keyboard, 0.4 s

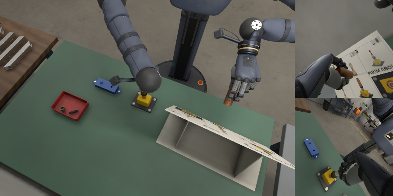R -13 666 401, 0 100 0, -4 0 100, 5, tips 15 34 124, 24 54 125, 6 55 125, -10 40 64, -21 39 57. L 289 587 312, -10 88 -46, 17 47 86, 20, tips 14 -28 124, 24 -63 125, 5 -62 125, -10 -43 56, -22 -42 51. Camera 830, 0 89 45, 100 0 0

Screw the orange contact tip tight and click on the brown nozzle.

R> f1 e28 x5 thumb 0 -4 1 middle 0 1 1 ring 0 0 -3 little 0 1 -2 L> x15
